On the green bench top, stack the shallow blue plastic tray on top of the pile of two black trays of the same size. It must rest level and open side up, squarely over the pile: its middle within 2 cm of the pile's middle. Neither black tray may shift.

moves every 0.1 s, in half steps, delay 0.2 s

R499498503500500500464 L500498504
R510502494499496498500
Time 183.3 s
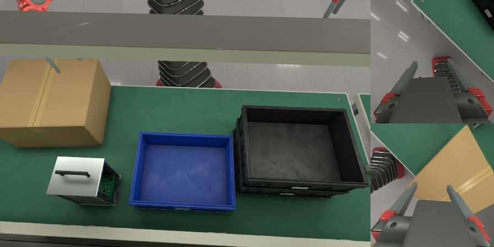C563 R389669398500600500426500433080e432604422 L647663453500600500426500433080e629601498

R524506478498492497500 L499498503
R547514457496484493500
R564520440495478491500e531518470
R578524429493474488500e533532466
R591528423493470488500
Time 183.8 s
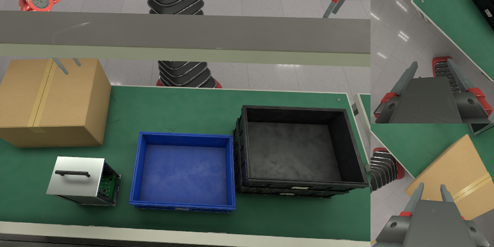C563 R396672392503600499431501427044e434604420 L647663453500600500426500433080e628600498

R597532422493470485500
R605532422493468485500
R606532428493468485500
R608532432492468486500
R611534437492470486500e546528465
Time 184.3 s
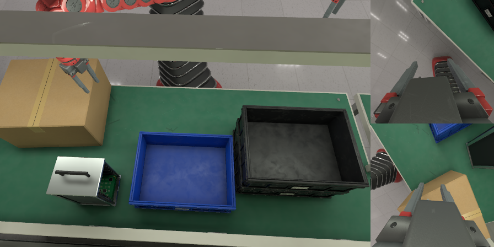C563 R417679375514599497450504414044e443608412 L647663453500600500426500433080e628600498

R612534438492470486500e549536465
R614536445492470486500e550538467
R615536446492470486500e549518470
R617538450492472486500e549514470
R618538456493474488500e546514467
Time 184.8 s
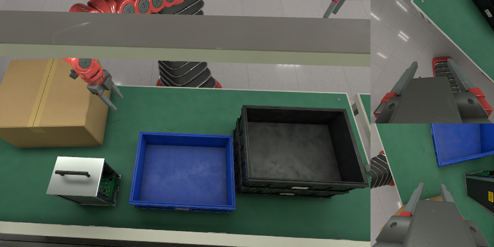C563 R441687363524597496471504404044e453614405 L647663453500600500426500433080e628600498

R619540460493474488500e555532471
R618544463494476490500e559546471
R613544466494478490500e559546473
R603542472495484491500
R584536479496488493500
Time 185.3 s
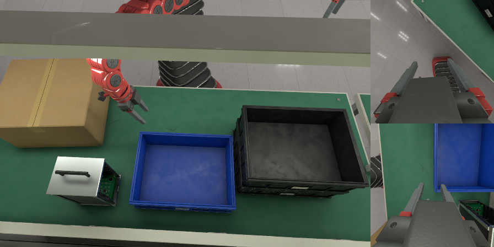C563 R464696355532595498488502401044e462618400 L647663453500600500426500433080e628601498

R561530489
R540516492497496499500
hold
hold
R500498504
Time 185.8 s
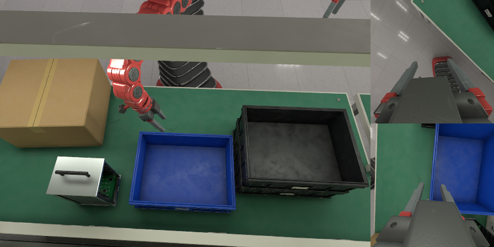C563 R479703351536593499495500400044e470624397 L647663453500600500426500433080e628600498

hold
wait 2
R500496504
R500494507 L501498506
hold
R501494506
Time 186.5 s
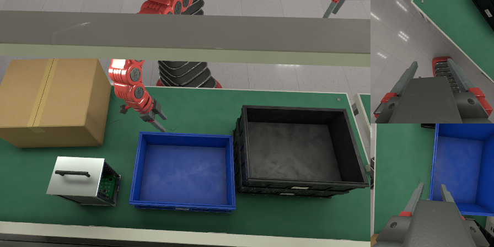C563 R480703351536593498495500400044e471623397 L647663453500600500426500433080e628600498

hold
hold
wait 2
R500506504e499514498 L500506504e501508497
R500522504e499530498 L500524504e501524497
R500542504e499548498 L500542504e500542500
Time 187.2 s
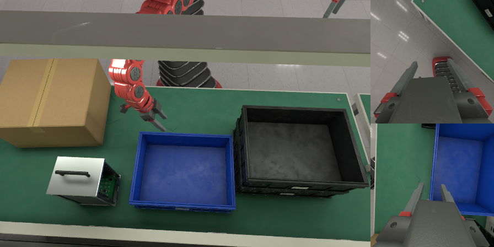C563 R480703351536593498496500400044e472623397 L647663453500600500426500433080e628600498

R499554503e499558498 L499554503e501554497
R499556503e499560498 L499556503e500556500
R499546503e499552498 L499548503e499548498
R500528504e502536499 L500530504e501534497
hold
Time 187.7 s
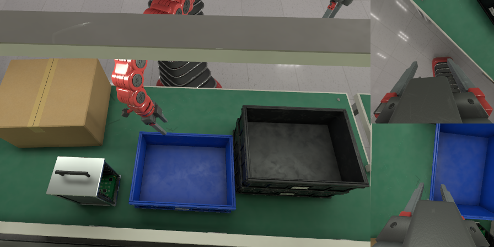C563 R480713351536593498495500400044e471634397 L648673453500600500426500433080e628610499

hold
L499498503
hold
hold
R509518499
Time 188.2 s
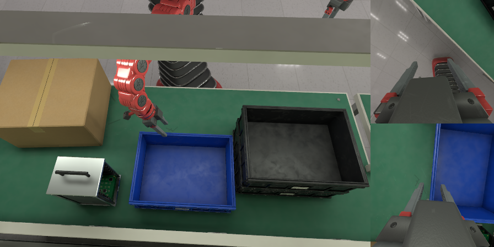C563 R480715351536593498496500400044e472636397 L647675453500600500426500433080e628613498

R517542494
R527568495
R532584495
R533588496
R534590498
